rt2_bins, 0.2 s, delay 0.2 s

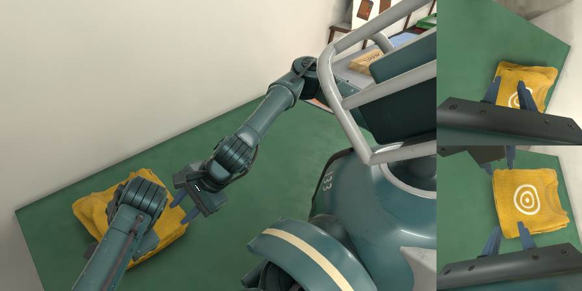R 374 197 102, 38 42 -83, 91 1 42, 35. L 379 333 103, 42 15 -90, 91 0 42, 35. Base. Camera -24 410 638, 61 -50 -62, -65 -76 -1

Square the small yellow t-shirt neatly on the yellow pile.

0 136 125 134 126 135 126 173 136 132 134 128 135 128 173 128 128 128
